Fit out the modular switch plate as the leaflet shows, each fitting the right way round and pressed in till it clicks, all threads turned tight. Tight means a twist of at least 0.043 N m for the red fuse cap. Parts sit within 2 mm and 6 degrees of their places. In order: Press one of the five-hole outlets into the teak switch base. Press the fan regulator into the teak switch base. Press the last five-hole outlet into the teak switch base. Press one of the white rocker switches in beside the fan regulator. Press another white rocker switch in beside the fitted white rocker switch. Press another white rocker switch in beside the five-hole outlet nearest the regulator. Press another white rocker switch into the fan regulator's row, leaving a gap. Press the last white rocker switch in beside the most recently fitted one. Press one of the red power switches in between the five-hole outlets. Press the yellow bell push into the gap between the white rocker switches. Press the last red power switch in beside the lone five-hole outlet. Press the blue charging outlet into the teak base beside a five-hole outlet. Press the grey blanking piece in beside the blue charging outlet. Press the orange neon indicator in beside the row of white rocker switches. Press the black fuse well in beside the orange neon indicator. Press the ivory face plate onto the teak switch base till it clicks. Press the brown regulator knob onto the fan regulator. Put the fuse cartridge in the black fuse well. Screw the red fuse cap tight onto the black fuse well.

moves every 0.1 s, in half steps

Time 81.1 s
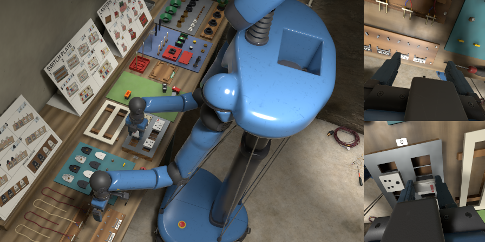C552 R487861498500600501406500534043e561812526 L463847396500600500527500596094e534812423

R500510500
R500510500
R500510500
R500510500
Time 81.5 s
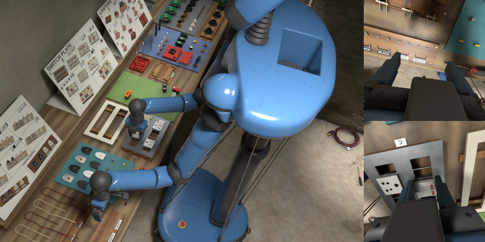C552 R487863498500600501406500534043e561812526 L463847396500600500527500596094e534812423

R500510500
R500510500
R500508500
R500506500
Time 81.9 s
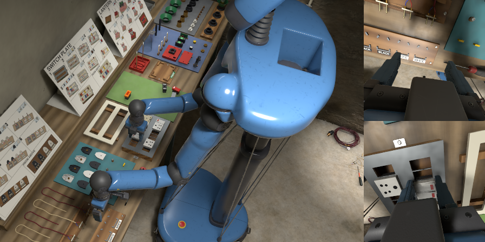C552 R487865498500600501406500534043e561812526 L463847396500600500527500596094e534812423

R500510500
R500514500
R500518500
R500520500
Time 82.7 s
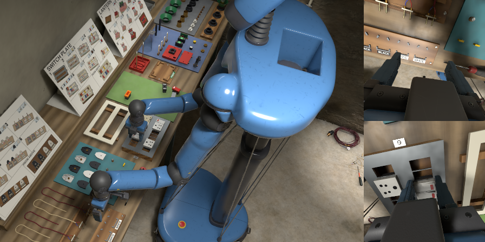C552 R487865498500600501406500534043e561812526 L463847396500600500527500596094e535812423

hold
hold
hold
R499500498500500500510
hold
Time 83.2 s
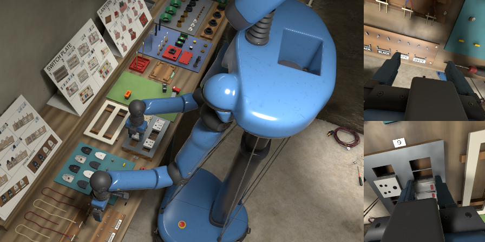C552 R487865498500600501406500534043e561812526 L463847396500600500527500596094e534812423

R500500500
hold
hold
hold
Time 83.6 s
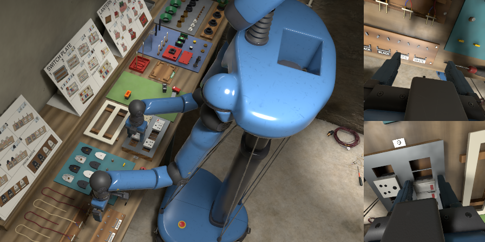C552 R487865498500600501406500534053e561812526 L463847396500600500527500596094e534812423

hold
R500484500
R501464502
R512462518500502500500
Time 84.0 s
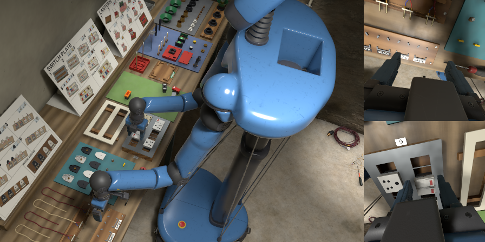C552 R487860499499600500406499534053e561812526 L463847396500600500527500596094e534812423

R527476542500506500500
R546490570499510498500
R560496597499512498500
R568500608500514500500
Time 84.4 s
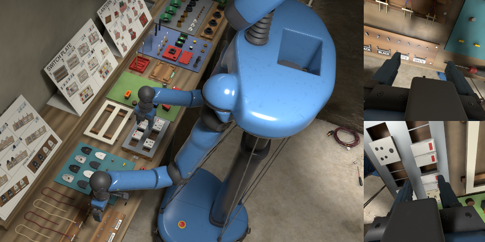C552 R498858516500600500409500541053e572814532 L463847396500600500527500596094e534812423

R568500608500516500500
R567500607502514499500
R568502608502514499500
R565506603502514499500
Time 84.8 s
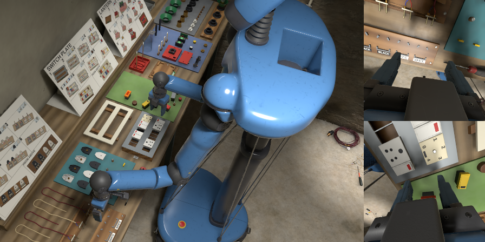C552 R513858540500600499414500551053e589816536 L463847396500600500527500596094e534812423

R559510595503514501500
R545516573503510501500
R529522545502506499500
R512518523
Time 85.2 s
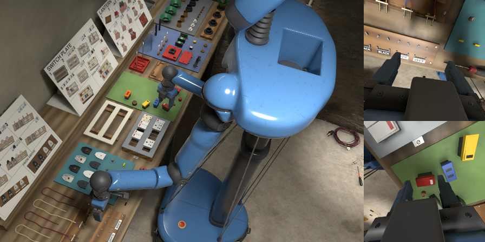C552 R521862553500600499418500557053e597815533 L463847396500600500527500596094e534812423

R503510508
hold
hold
R502504499
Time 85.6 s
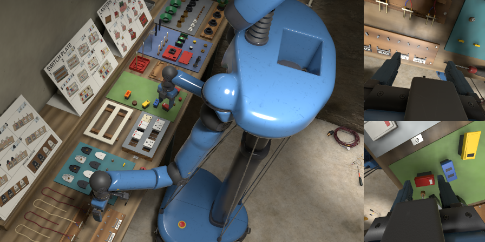C552 R521862554500600500418500557053e597815533 L463847396500600500527500596094e534812423

R502512499
R500520500
R500522500
R500516500
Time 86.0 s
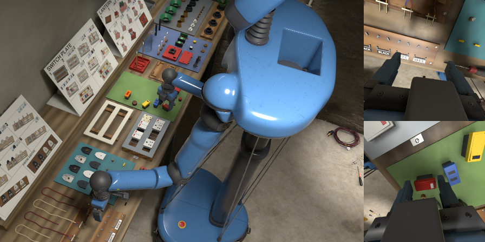C552 R521867553500600500418500557053e598815533 L463847396500600500527500596094e534812423

R500508500
R500504500
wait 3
R500500500500500500481 L500500500
hold
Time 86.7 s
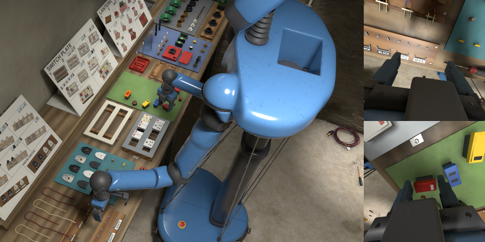C552 R521868553500600500418500557053e598815532 L463847396500600500527500596094e534812423

hold
hold
hold
hold
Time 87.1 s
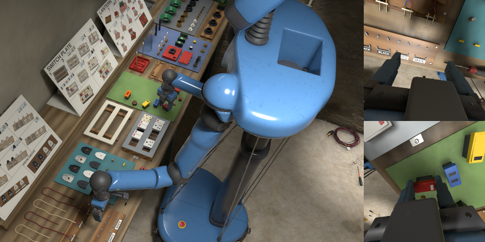C552 R521868553500600500418500557043e598815532 L463847396500600500527500596094e534812423

R500490500
R500474500
R500460500
R500450500
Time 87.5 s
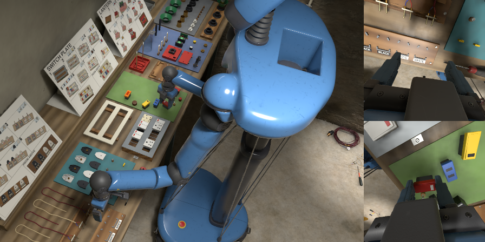C552 R521861553500600500418500557043e598815533 L463847396500600500527500596094e534812423

R497448485500498500500
R491452460500494500500
R481466431500488500500
R474486405500484500500
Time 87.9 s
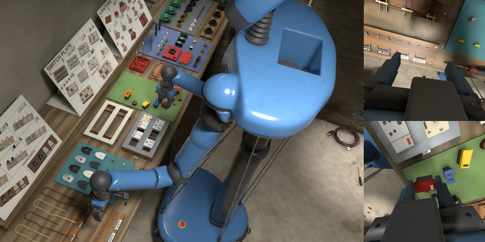C552 R518852542500600501414499552043e596815534 L463847396500600500527500596094e534812423

R471498390498482501500
R471500385497482499500
R470502388497482499500
R473506396497482499500
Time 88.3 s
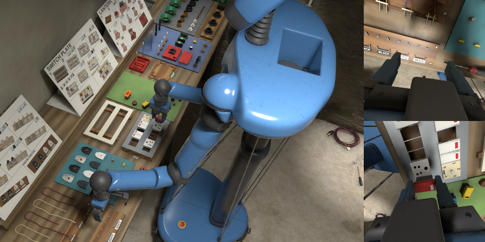C552 R513852521500600501409499541043e588816536 L463847396500600500527500596094e534812423

R480508418498486501500
R487512447498492501500
R493512474
R497506492499498498500
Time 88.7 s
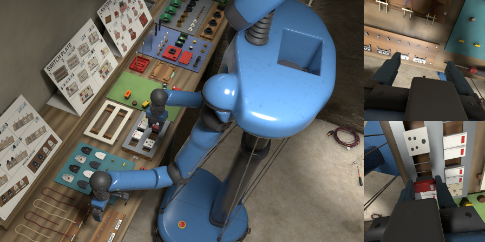C552 R509855508500600500406500534043e583816534 L463847396500600500527500596094e534812423

hold
R500500500
hold
R500502500
R500506500
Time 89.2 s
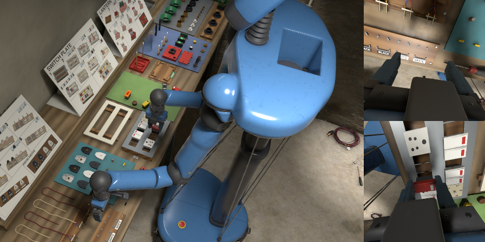C552 R509855508500600500406500534043e582816534 L463847396500600500527500596094e534812423

R500510500
R500510500
R500510500
R500510500
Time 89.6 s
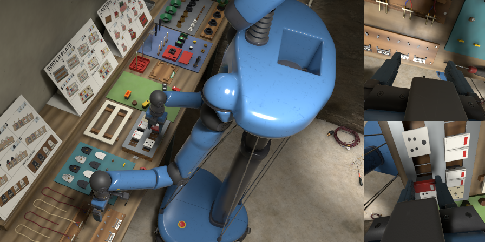C552 R509857508500600500406500534043e583816534 L463847396500600500527500596094e534812423

R500510500501500502500
R500510500
R500512500
R501512502
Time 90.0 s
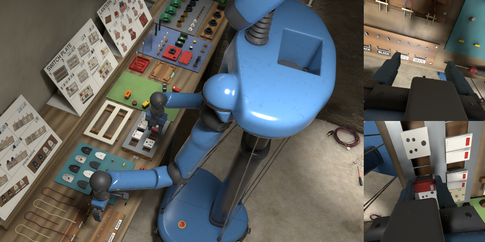C552 R509860508500600501406499534043e583816534 L463847396500600500527500596094e534812423

R501510502
R500510500
R500510500
R500510500
